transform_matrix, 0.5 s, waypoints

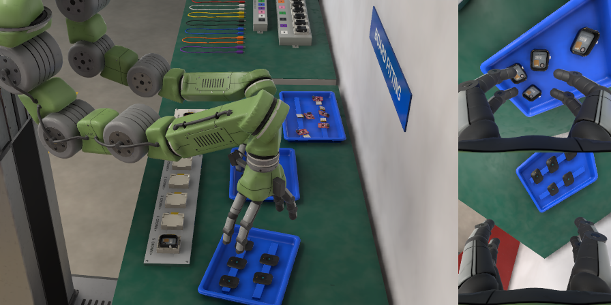R 596 -383 1052, 0 0 -100, 65 76 0, 126, tips 18 -74 147, 18 74 147, -18 74 147, -18 -74 147. L 549 97 857, -1 -1 -100, 45 89 -1, 55, tips 18 36 136, 18 -35 135, -18 -35 136, -18 35 135. Base. Camera 653 -1370 1883, -10 83 -55, 99 12 0
right matrix: -0.759 0.651 0.002 0.596 0.651 0.759 -0.002 -0.383 -0.002 0.000 -1.000 1.052; gripper: 0.126; thumb: 0.018 -0.074 0.147; index: 0.018 0.074 0.147; middle: -0.018 0.074 0.147; ring: -0.018 -0.074 0.147
left matrix: -0.891 0.454 -0.008 0.549 0.454 0.891 -0.007 0.097 0.004 -0.010 -1.000 0.857; gripper: 0.055; thumb: 0.018 0.036 0.136; index: 0.018 -0.035 0.135; middle: -0.018 -0.035 0.136; ring: -0.018 0.035 0.135
base: 0.000 0.000 0.000

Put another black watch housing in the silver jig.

right matrix: -0.765 0.644 0.000 0.596 0.644 0.765 0.001 -0.383 0.001 0.001 -1.000 1.052
left matrix: -0.890 0.457 -0.001 0.555 0.457 0.890 -0.003 0.105 -0.001 -0.003 -1.000 0.838; gripper: 0.054; index: 0.018 -0.035 0.136; ring: -0.018 0.034 0.135
